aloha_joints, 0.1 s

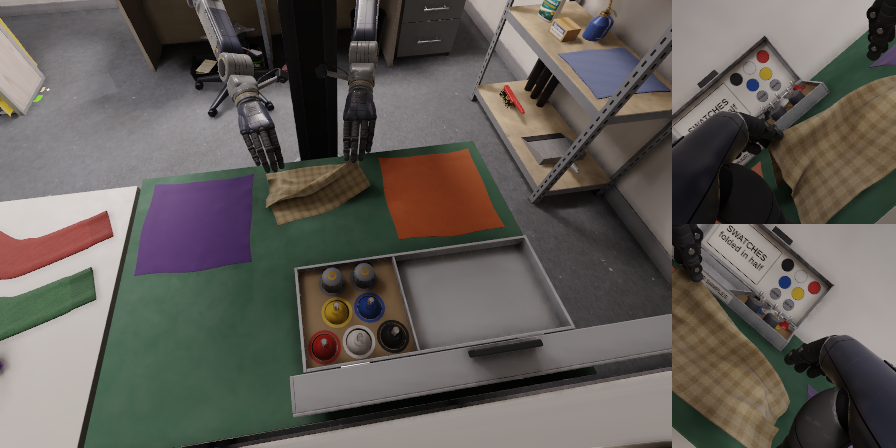R joints -18 -47 2 118 -23 -5 25, 330 -135 58, 49 12 -87, 84 21 50, 96, tips 15 -12 123, 21 106 124, 4 106 125, -12 107 122, -28 103 103. L joints 9 -46 -25 115 -22 -6 4, 330 54 60, 49 -12 -87, -84 20 -50, 96, tips 15 12 123, 21 -106 124, 4 -107 125, -13 -106 122, -28 -103 103. Torso joints 597. Base. Camera 904 -60 638, -53 7 -84, 14 99 -1
[0.164, -0.809, -0.433, 2.014, -0.386, -0.099, 0.067, 1.00, 0.015, 0.012, 0.123, 0.021, -0.106, 0.124, 0.004, -0.107, 0.125, -0.013, -0.106, 0.122, -0.028, -0.103, 0.103, -0.318, -0.814, 0.031, 2.066, -0.400, -0.092, 0.437, 1.00, 0.015, -0.012, 0.123, 0.021, 0.106, 0.124, 0.004, 0.106, 0.125, -0.012, 0.107, 0.122, -0.028, 0.103, 0.103, 0.597, 0.000, 0.000, 0.000]

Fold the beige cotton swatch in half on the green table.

[0.161, -0.866, -0.407, 1.983, -0.396, 0.043, 0.060, 1.00, 0.015, 0.012, 0.123, 0.021, -0.107, 0.124, 0.004, -0.106, 0.125, -0.014, -0.106, 0.122, -0.028, -0.105, 0.103, -0.255, -0.867, 0.018, 2.030, -0.419, 0.067, 0.426, 1.00, 0.015, -0.012, 0.123, 0.021, 0.106, 0.124, 0.004, 0.106, 0.125, -0.012, 0.107, 0.122, -0.028, 0.104, 0.103, 0.597, 0.000, 0.000, 0.000]
